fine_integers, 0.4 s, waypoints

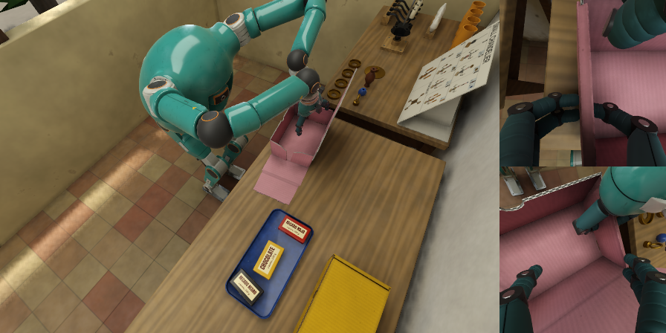R 541 39 94, 7 34 -94, 28 90 35, 120, tips 0 -69 145, 12 68 146, -12 68 146. L 502 117 25, 35 -5 -93, -2 -100 5, 6, tips 0 12 128, 12 -12 130, -12 -10 131. Base. Camera 715 -604 785, -32 43 -84, 85 52 -6
54074,3857,9381,4550,30409,5511,12025,0,-6948,14548,1151,6780,14645,-1152,6794,14648,50247,11651,2462,30423,-233,5549,557,0,1193,12819,1151,-1161,12967,-1152,-987,13055,0,0,0

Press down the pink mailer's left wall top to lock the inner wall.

54106,4476,9281,4432,30384,5593,12042,0,-6884,14582,1151,6815,14634,-1151,6830,14637,50279,11679,2387,30405,-221,5545,0,0,806,12651,1151,-865,12968,-1152,-497,12858,-11,-6,1
